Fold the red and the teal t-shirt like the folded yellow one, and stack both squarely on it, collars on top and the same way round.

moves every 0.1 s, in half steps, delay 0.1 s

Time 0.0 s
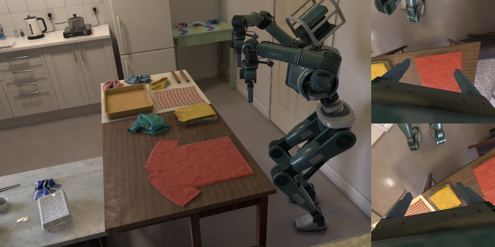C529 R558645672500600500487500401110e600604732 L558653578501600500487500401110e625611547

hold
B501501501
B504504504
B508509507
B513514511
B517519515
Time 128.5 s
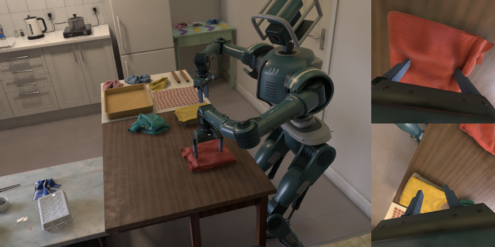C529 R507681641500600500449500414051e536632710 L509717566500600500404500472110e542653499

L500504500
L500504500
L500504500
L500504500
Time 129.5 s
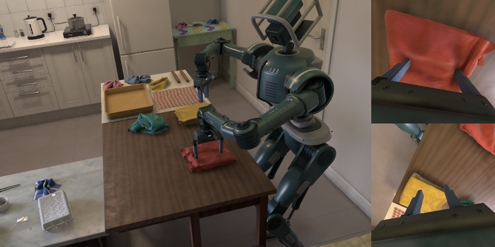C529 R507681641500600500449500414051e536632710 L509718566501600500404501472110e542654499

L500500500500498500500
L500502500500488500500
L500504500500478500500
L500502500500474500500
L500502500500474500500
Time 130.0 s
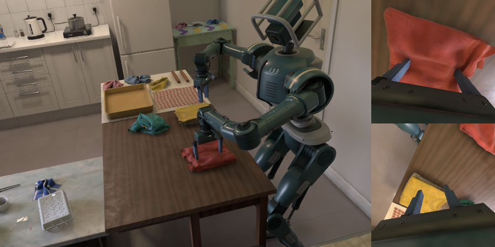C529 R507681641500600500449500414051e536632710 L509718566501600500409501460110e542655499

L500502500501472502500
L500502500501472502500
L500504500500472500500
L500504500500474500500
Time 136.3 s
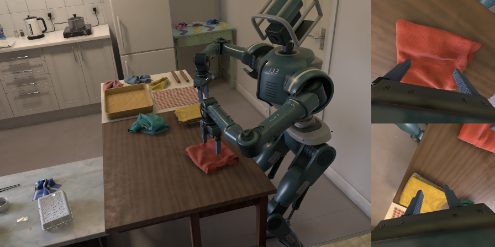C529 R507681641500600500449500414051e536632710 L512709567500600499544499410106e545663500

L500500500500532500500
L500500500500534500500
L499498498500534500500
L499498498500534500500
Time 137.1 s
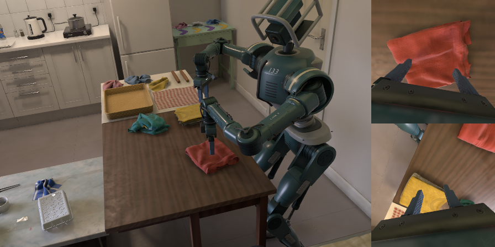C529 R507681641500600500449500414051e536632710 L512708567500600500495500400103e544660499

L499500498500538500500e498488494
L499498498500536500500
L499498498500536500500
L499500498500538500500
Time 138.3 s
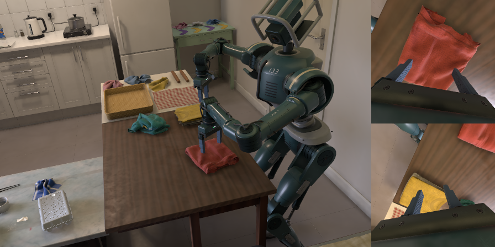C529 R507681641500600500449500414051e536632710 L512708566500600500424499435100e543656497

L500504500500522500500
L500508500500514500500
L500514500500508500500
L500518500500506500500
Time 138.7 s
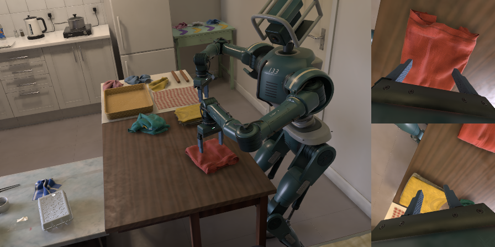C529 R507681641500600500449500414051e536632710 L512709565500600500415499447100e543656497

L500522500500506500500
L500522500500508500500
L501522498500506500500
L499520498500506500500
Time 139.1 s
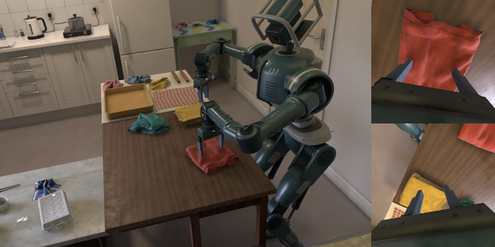C529 R507681641500600500449500414051e536632710 L512714565500600500413500452100e544658497

L500518500e500500500
L500516500500504500500
L500510500
hold
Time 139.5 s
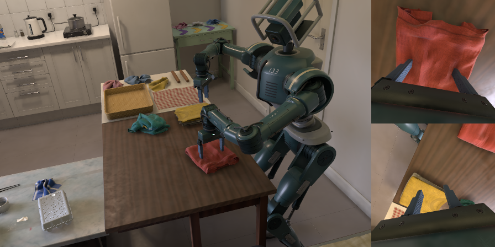C529 R507681641500600500449500414051e536632710 L512717565500600500411500454100e544658497

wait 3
L500502500
hold
L500504500
L500504500
hold
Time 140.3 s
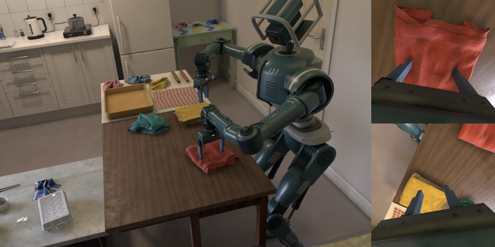C529 R507681641500600500449500414051e536632710 L512718565500600500411500454100e544659497

hold
L500504500
hold
hold
hold
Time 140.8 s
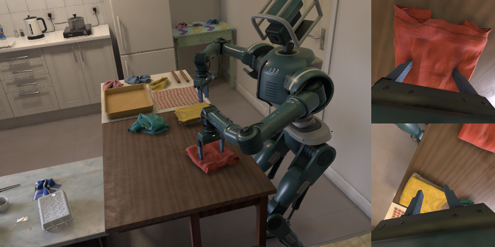C529 R507681641500600500449500414051e536632710 L512718565500600500411500454100e544659498

hold
L502502499500496500500
L504502501500486500500
L507502502500476500500
L509504502500472500500
L509504502500472500500
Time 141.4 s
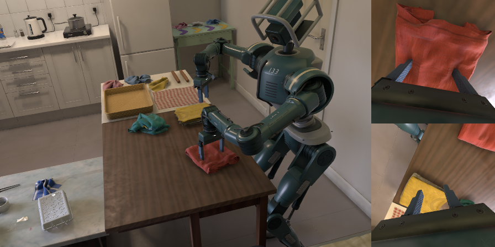C529 R507681641500600500449500414051e536632710 L513718566499600500417499444100e545660497

L509502502500472500500
L509502502500472500500
L509504502500472500500
L509504502501472498500
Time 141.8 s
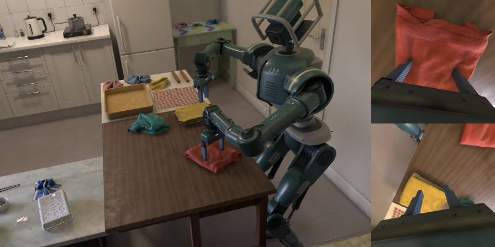C529 R507681641500600500449500414051e536632710 L515718566499600499430499429100e545662497

L509502502501472498500
L506502500500472500500
L506504500500472500500
L509504502500472500500
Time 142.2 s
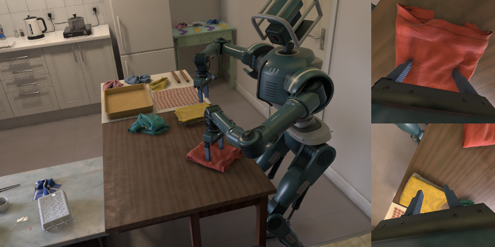C529 R507681641500600500449500414051e536632710 L516718566499600500445499416100e546663498

L509504502500472500500
L509502502500472500500
L509502502499472498500
L509504502499472498500
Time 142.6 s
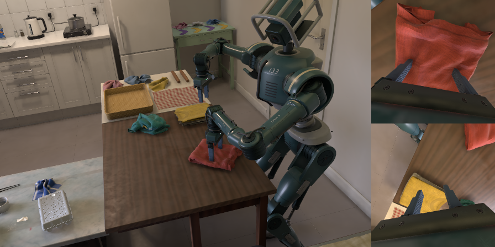C529 R507681641500600500449500414051e536632710 L518718567499600499463499407100e547665498

L507504502500472500500
L507504502502472499500
L508504500502472499500
L508502500500472500500
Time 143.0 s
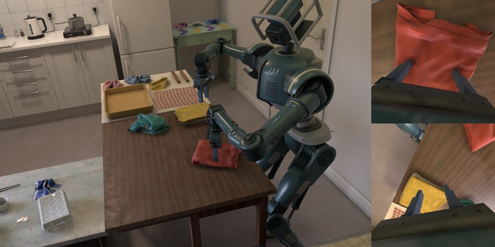C529 R507681641500600500449500414051e536632710 L519718567500600500482500402100e548667498

L509504502500472500500
L509504502500472500500
L509502502500470500500
L509504502499470498500
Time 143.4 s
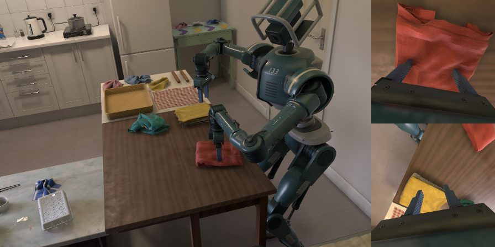C529 R507681641500600500449500414051e536632710 L521718567499600499501499400100e549669498

L509504502501472498500
L509504502502472499500
L507502502500472500500
L506502500500478500500
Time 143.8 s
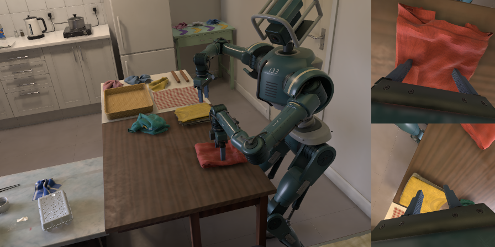C529 R507681641500600500449500414051e536632710 L523718568500600500522500402100e550671499

L504504499500488500500
L502504499
hold
hold
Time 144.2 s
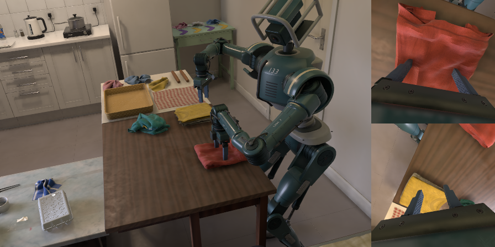C529 R507681641500600500449500414051e536632710 L523718568500600499529499404100e550672499

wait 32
L502504499
L509502502
L518504503
L522504504
L524504504
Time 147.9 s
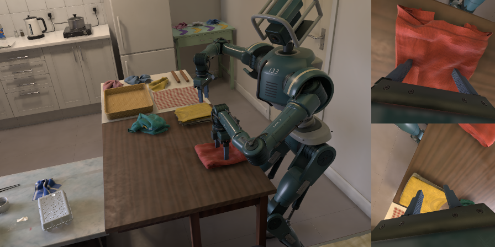C529 R507681641500600500449500414051e536632710 L525718569500600499529499404100e551672499

L522504506
L522504506499502498500
L522504506
L524504506502502499500
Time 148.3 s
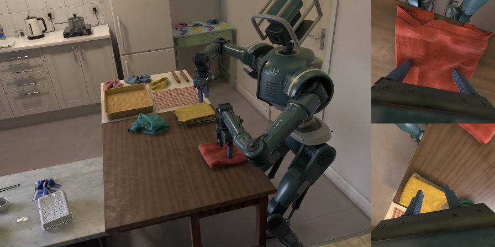C529 R507681641500600500449500414051e536632710 L529718570500600499528499404100e551674499

L524502506
L522504504
L522504504499502498500
L522504504
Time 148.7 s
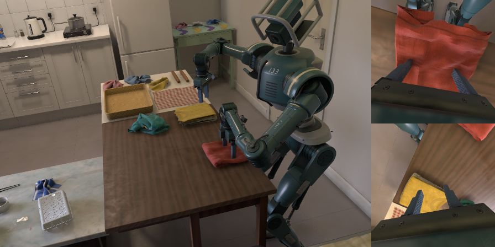C529 R507681641500600500449500414051e536632710 L534718571500600499527500404100e552675499

L522504506
L522504506
L524504506500502500500
L522502504
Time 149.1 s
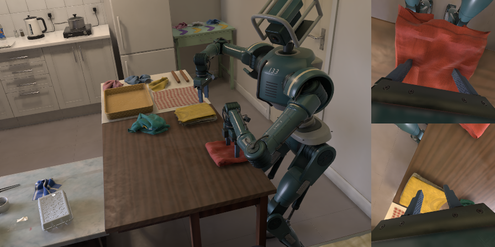C529 R507681641500600500449500414051e536632710 L538718572500600499527499404100e552676500

L513502503
hold
L502504501
hold
hold
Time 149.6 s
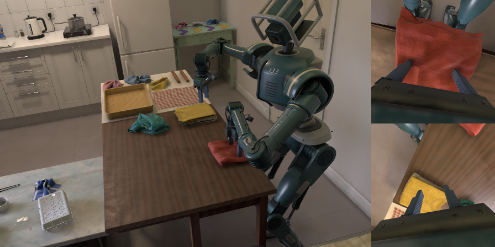C529 R507681641500600500449500414051e536632710 L540718572500600499526499403100e553676500

hold
L500488500502500499495e491484496
L501476502502500499490e479466493
L501466502e474454495
L501460502499502498495e474454497
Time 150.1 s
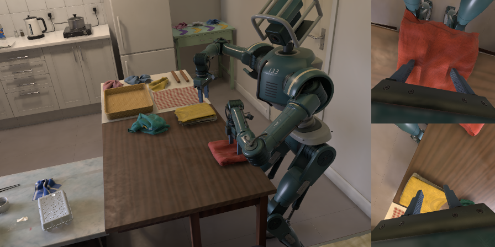C529 R507681641500600500449500414051e536632710 L540714573500600500526500403090e549670499

L499456498499508498497e478456496
L499458496500516500497e481456493
L499460490502524499500e489460489
L498462486502530499494e495466483
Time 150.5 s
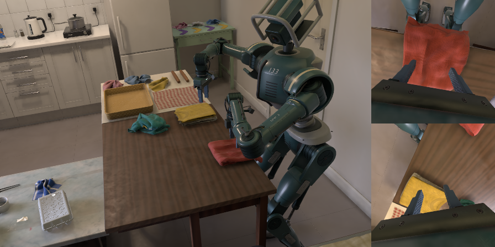C529 R507681641500600500449500414051e536632710 L540705572500600500515500401082e545661498

L496466478500530500500
L495470472500530500496
L496476472499528498500
L496480472500524500497
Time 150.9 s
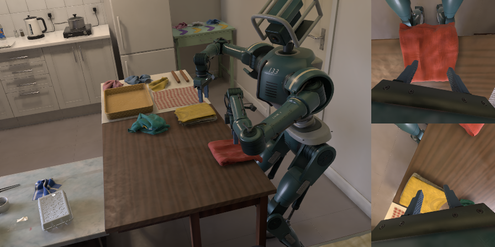C529 R507681641500600500449500414051e536632710 L540699566501600500493500400073e546656492

L497486474500520500500
L496492478500516500500
L498496486500510500500
hold
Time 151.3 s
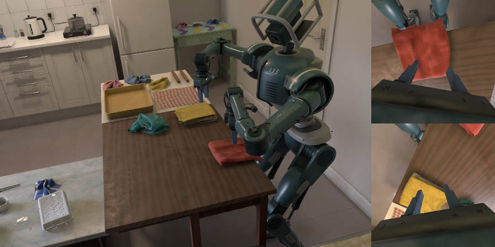C529 R507681641500600500449500414051e536632710 L539697562501600500481500402070e549654488

L500500500
hold
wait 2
B497500500
B488501500
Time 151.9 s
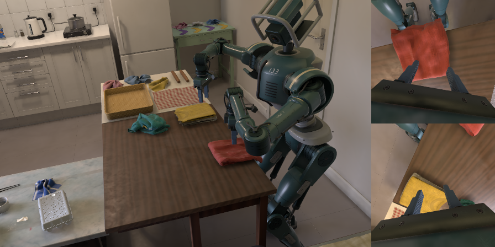C529 R507681641500600500449500414051e537632710 L539697562501600500481500402070e549654488

B475502499
B461503499
B450503499
B442504499
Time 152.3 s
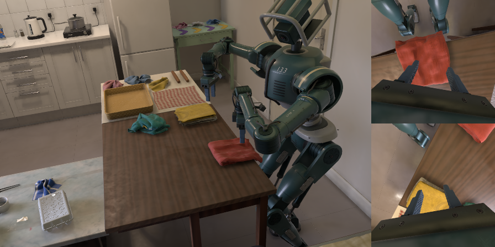C529 R522681644501600500449500414051e552632713 L554697565501600500481501402070e563654491

B438504499
B437504499
B439504499
B444504498
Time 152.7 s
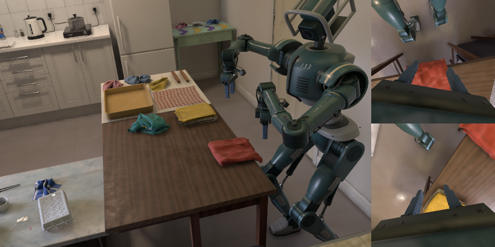C529 R549681650500600500449500414051e578632718 L580697570501600500480500402070e589654496

B452504499
B462503499
B474502499
B487500500
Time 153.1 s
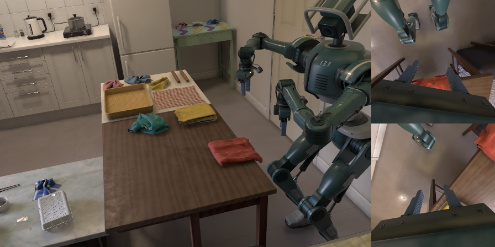C529 R566681653500600500448500414051e596632721 L597696573500600500480500402070e606654499

hold
hold
hold
hold
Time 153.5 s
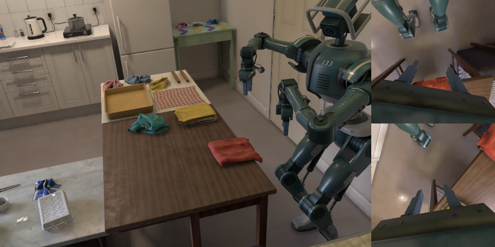C529 R566681653500600500448500414051e596632721 L597697573501600500480500402070e607654500

hold
hold
L499502498499504504500
L497506497498510507500
L496508493496514509500
